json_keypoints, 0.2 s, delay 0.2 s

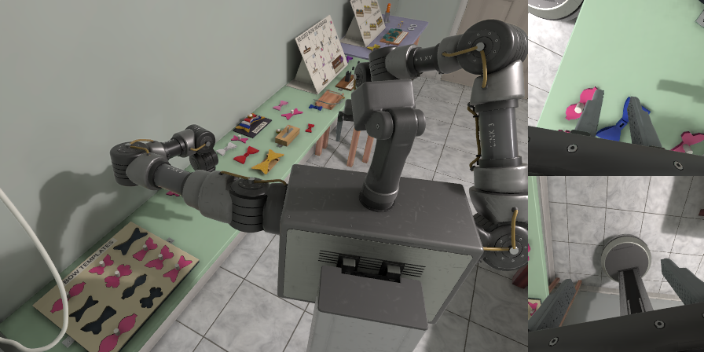R 457 11 1309, 0 0 -100, 0 -100 0, 110. L 382 491 1006, 0 0 -100, 8 100 0, 32. Base. Camera -476 122 1953, 73 14 -66, 19 -98 0
{"right": {"points": [456.7, 11.2, 1429.4, 456.7, 76.0, 1309.3, 456.7, -54.0, 1309.5]}, "left": {"points": [381.9, 491.2, 1125.8, 383.6, 517.1, 1005.8, 379.6, 465.5, 1005.8]}, "base": [0.0, 0.0, 0.000]}

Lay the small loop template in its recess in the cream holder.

{"right": {"points": [456.3, 10.9, 1429.7, 456.3, 75.8, 1309.7, 456.3, -54.2, 1309.8]}, "left": {"points": [445.1, 435.7, 1102.0, 448.2, 461.5, 982.0, 441.3, 410.1, 982.0]}, "base": [-0.2, 0.0, 0.000]}
